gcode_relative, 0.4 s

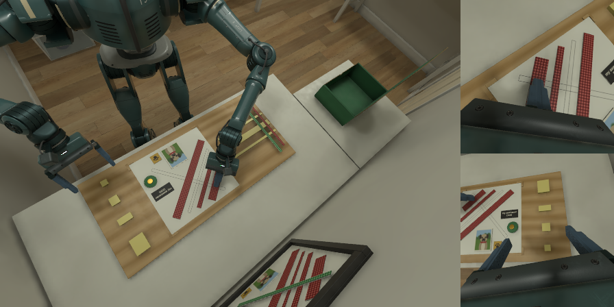R 488 -244 156, 55 22 -81, 37 -93 0, 110. L 623 111 28, 46 -34 -82, -59 -81 1, 0. Base. Camera 753 -11 802, -27 26 -93, 39 91 15

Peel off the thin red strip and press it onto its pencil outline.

T2 G91 G1 X-16.9 Y31.5 Z24.2 A0.1 B0.0 C4.9 S18.0
